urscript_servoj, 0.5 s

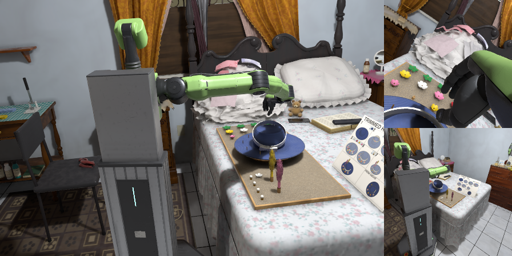R joints -32 95 63 44 89, 465 -585 260, 33 17 -93, 89 27 37, 25, tips 15 27 124, 23 67 125, 6 67 125, -10 40 66. Torso joints 636. Base. Camera -1325 -420 872, 92 13 -36, 11 -99 -7
servoj([-0.5542, 1.6645, 1.1074, 0.7711, 1.5464])
rq_move(188)
set_thumb([0.015, 0.027, 0.124])
set_index([0.023, 0.067, 0.125])
set_middle([0.006, 0.067, 0.125])
set_ring([-0.010, 0.040, 0.066])
set_torso([0.636])
set_base([0.000, 0.000, 0.0000])

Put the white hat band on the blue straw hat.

servoj([-0.4821, 1.5336, 1.1497, 0.5974, 1.4932])
set_base([0.000, 0.000, 0.0001])
